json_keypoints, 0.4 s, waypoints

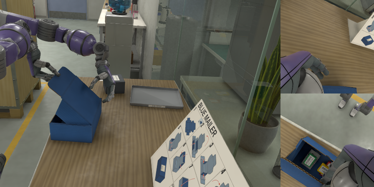R 463 0 224, 91 -1 -40, -40 1 -92, 0, tips 16 33 124, 21 46 124, 5 47 124, -13 47 122. L 638 35 150, -36 -84 -41, -76 2 65, 71, tips 15 -4 124, 21 -89 125, 4 -90 125, -13 -90 122. Base. Camera 778 -978 636, 3 90 -42, 100 0 8
{"right": {"points": [353.6, 2.0, 272.8, 467.4, 0.2, 233.5, 459.3, 0.4, 215.2], "thumb": [15.8, 32.5, 123.8], "index": [21.1, 45.8, 124.1], "middle": [4.7, 47.4, 124.3], "ring": [-12.5, 47.0, 121.7]}, "left": {"points": [681.8, 135.8, 199.2, 603.7, 35.9, 179.6, 672.8, 34.5, 121.0], "thumb": [14.7, -3.8, 124.1], "index": [21.5, -89.4, 125.1], "middle": [3.6, -89.6, 125.1], "ring": [-12.7, -89.8, 121.7]}, "base": [0.0, 0.0, 0.000]}

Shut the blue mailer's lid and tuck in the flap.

{"right": {"points": [355.2, 1.6, 272.0, 469.0, -0.2, 232.8, 461.0, -0.1, 214.4], "thumb": [16.8, 48.7, 119.2], "index": [20.1, 38.9, 120.7], "middle": [3.9, 45.7, 123.4], "ring": [-12.4, 46.3, 121.3]}, "left": {"points": [671.3, 101.0, 154.5, 592.9, 0.5, 139.8, 658.8, -1.0, 77.6], "thumb": [15.0, -4.7, 123.9], "index": [21.4, -89.6, 125.1], "middle": [3.7, -89.8, 125.1], "ring": [-12.9, -90.1, 121.7]}, "base": [0.1, 0.2, 0.000]}
